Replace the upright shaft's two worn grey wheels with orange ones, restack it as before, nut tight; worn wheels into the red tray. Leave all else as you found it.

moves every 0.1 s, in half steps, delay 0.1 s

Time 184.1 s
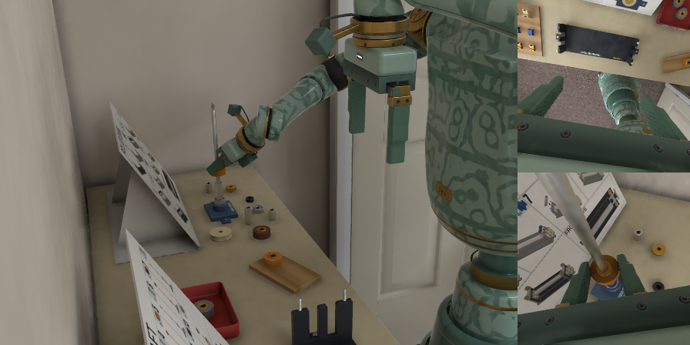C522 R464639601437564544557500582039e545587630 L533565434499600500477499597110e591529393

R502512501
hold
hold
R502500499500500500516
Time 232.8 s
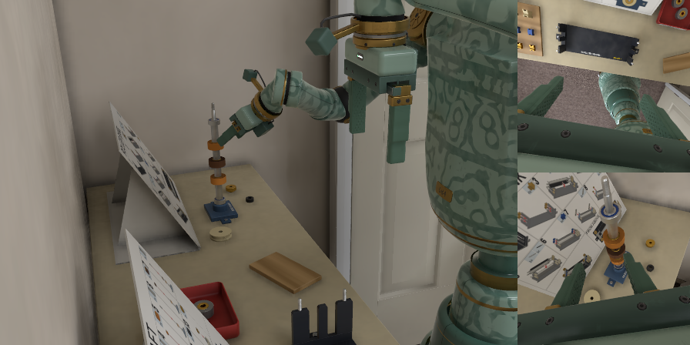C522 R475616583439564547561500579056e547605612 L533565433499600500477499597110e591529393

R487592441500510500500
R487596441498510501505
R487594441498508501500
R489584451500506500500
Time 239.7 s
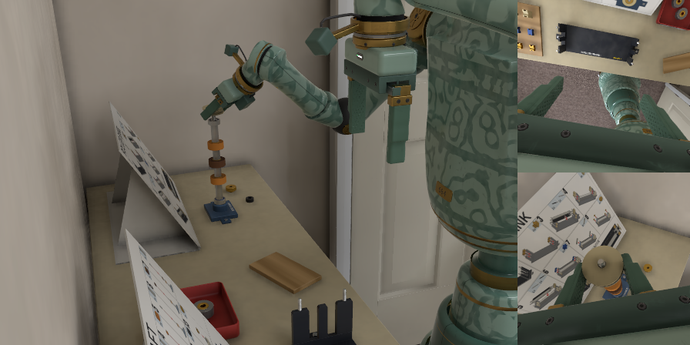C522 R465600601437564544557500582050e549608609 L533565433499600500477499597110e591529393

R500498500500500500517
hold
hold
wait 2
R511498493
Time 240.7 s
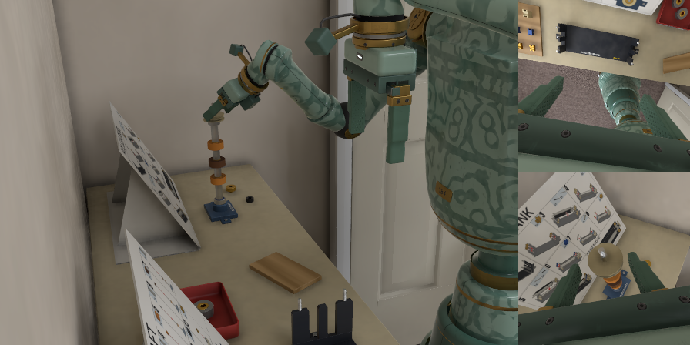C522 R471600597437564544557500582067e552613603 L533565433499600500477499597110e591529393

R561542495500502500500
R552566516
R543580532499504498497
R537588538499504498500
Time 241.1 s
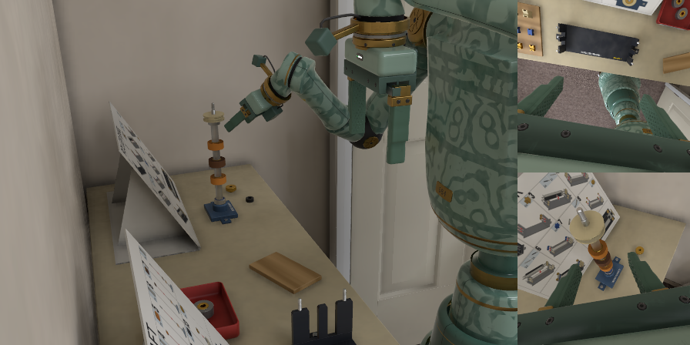C522 R484612598438564545558500581064e566617611 L533565434499600501477499597110e591529393

R531590540498504499487
R521592542500504500500
R512592545500504500488
R503590545
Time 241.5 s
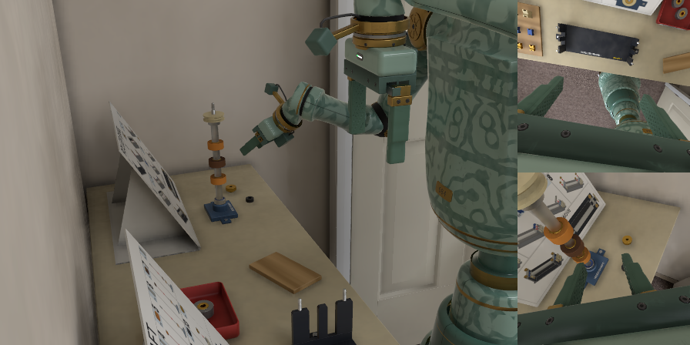C522 R488631607439564547561500579039e577613625 L533565433499600501477499597110e591529393

R497588544499504498500
R495578536
R495558522
R498536509
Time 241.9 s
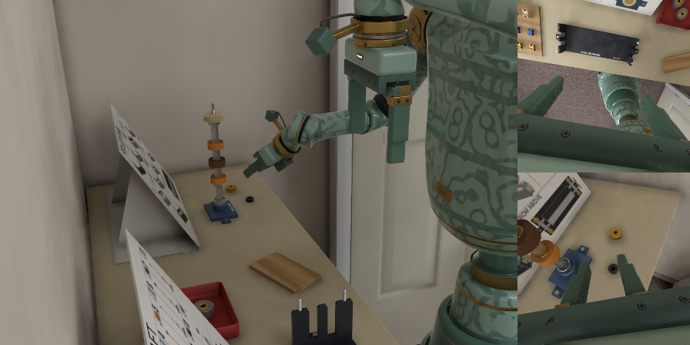C522 R487646614440564548562500578039e579610629 L533565434499600500477499597110e591529393

R501514502500500500497
R500502500
hold
hold
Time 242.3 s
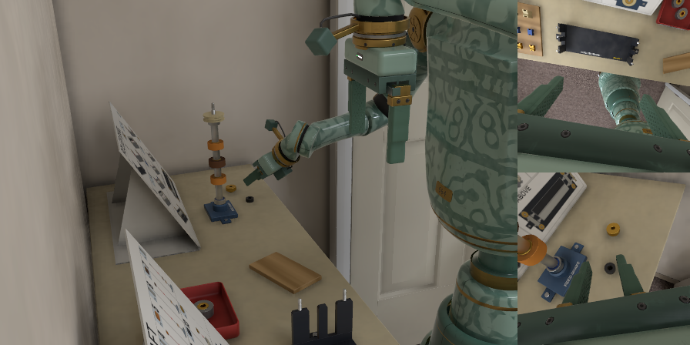C522 R487649614440564548562500578036e579610629 L533565433499600500477499597110e591529393

hold
R496514507
R489530513
R486538516
R486538516
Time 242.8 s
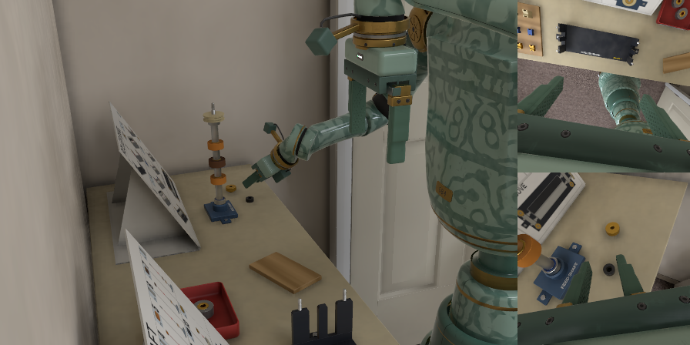C522 R485654616440564548563500578036e578609629 L533565434499600500477499597110e591529393

R492544510
R499544504
R502530499
hold
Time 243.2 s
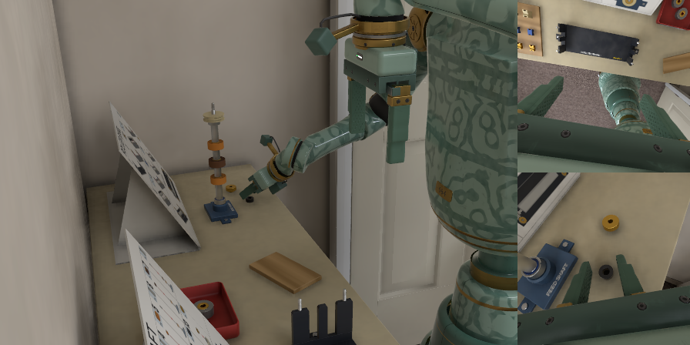C522 R484663618440564548563500578036e577610628 L533565434499600500477499597110e591529393

hold
hold
R501500502500500500476
hold
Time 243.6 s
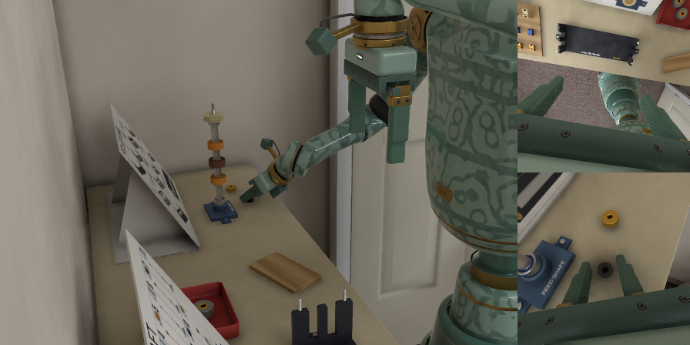C522 R484663618440564548562500578021e577610628 L533565433499600500477499597110e591529393

hold
hold
R502484499
R502458499
R498428501
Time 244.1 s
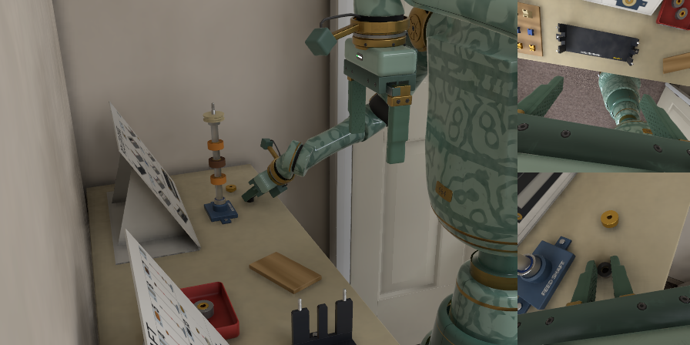C522 R484661618440564548562500578021e578609629 L533566434499600500477499597110e591529393

R494402502
R493388504
R489380507500498500500
R487382505
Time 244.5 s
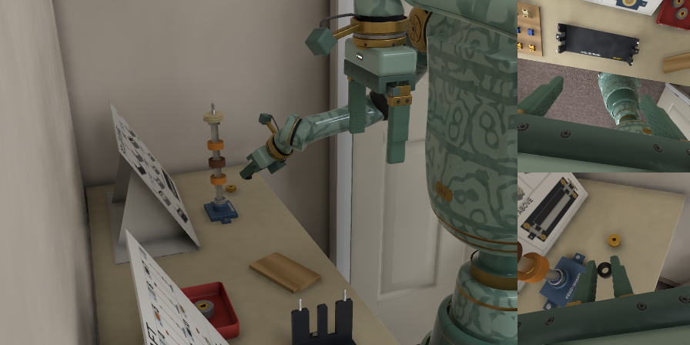C522 R483640619440564547562500578021e576605633 L533565433499600500477499597110e591529393

R485382506500498500500
R483380505
R482382501500498500500
R477382491501496502500
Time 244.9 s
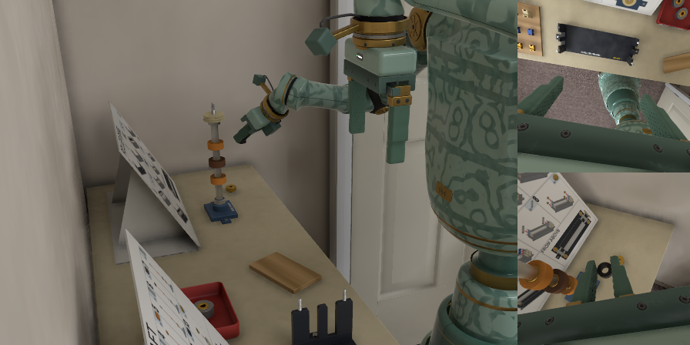C522 R480616619439565546561500580021e569602633 L533565434499600500477499597110e591529393

R472386480e426498461
R465394468502498499500e412500440
R456406451502498499500e402496424
R453424438501496502500
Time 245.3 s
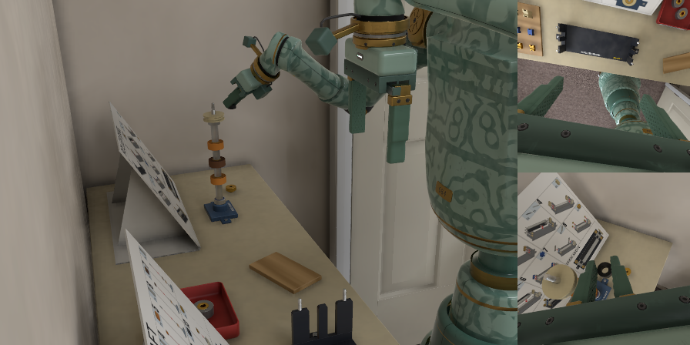C522 R474593614438565545559500581021e551602622 L533565434499600500477500597110e591529393

R455450431
R467482444
R483516467
R495530489
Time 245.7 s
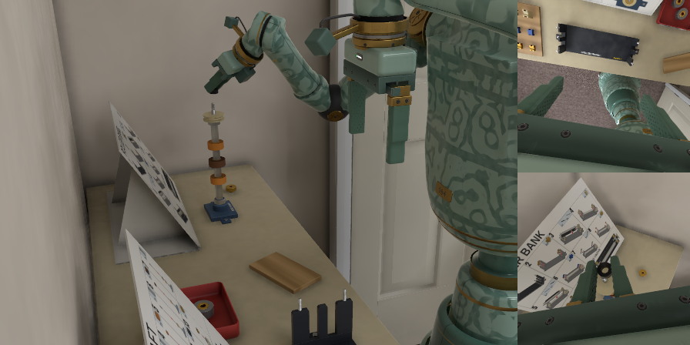C522 R465586601437564544558500582021e541600611 L533566433499600500477499597110e591529393

R500518500500498500500
hold
hold
R501508498
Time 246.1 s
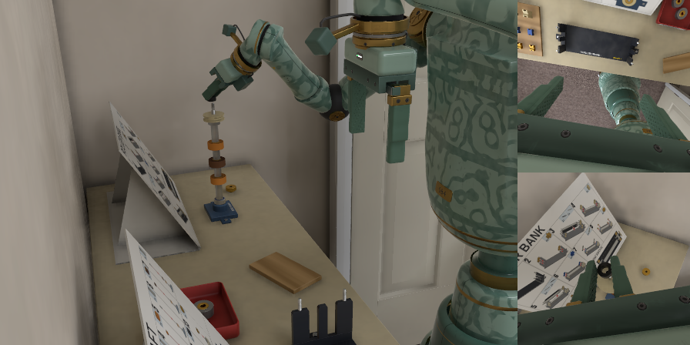C522 R465588601437564543557500582021e542600613 L533565434499600500477499597110e591529393

R501516498
R500522500
R500526500
R500538500
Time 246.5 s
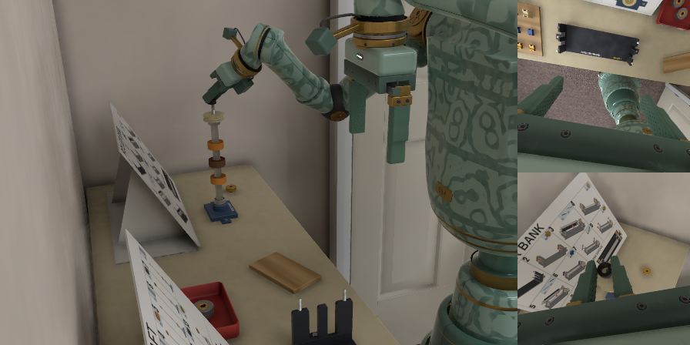C522 R465590601436563544557501582021e543600615 L534565433499600501477499597110e591529393

R500544500
R499532502
R499522502497500497490
R499522502497500495500
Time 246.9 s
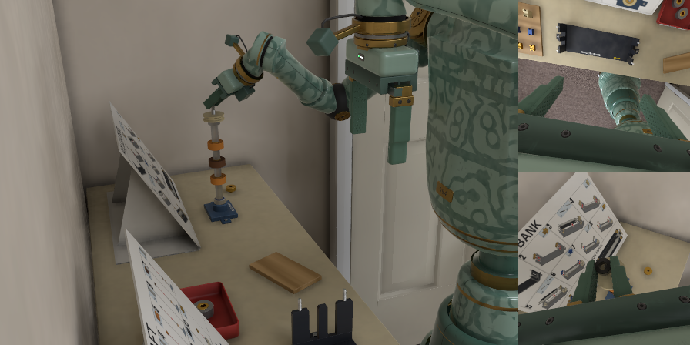C522 R465593600435562544557501582020e545601616 L534566433499600501477499597110e591529393

hold
hold
hold
R499510502
R497500503
